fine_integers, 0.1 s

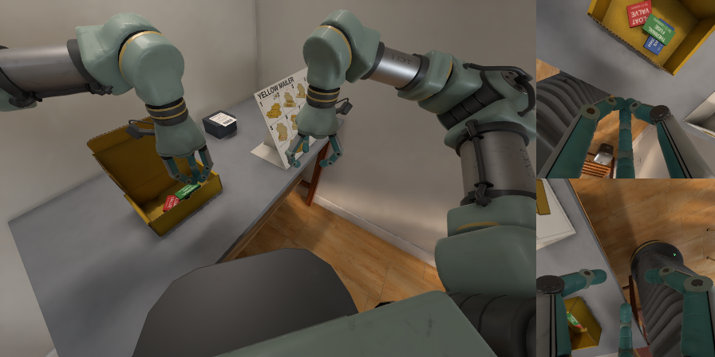R 426 -202 198, 0 0 -100, -98 18 1, 59, tips 0 -37 139, 33 19 139, -32 19 139. L 426 78 200, 0 0 -100, 98 18 0, 0, tips 0 6 148, 8 -4 148, -7 -5 148. Base. Camera 104 -20 504, 67 -15 -73, -22 -97 0
42639,-20216,19810,20147,-24098,-101,5876,0,-3722,13948,3252,1875,13919,-3220,1899,13881,42590,7847,20008,20154,24052,25,8,0,627,14753,828,-446,14768,-701,-469,14809,0,0,0

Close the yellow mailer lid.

42579,-20081,19875,20143,-24088,-65,5878,0,-3656,13891,3236,1911,13932,-3251,1908,13890,42523,7938,20073,20158,24059,18,0,0,175,14555,479,-246,14513,-154,-98,14527,905,-695,1079
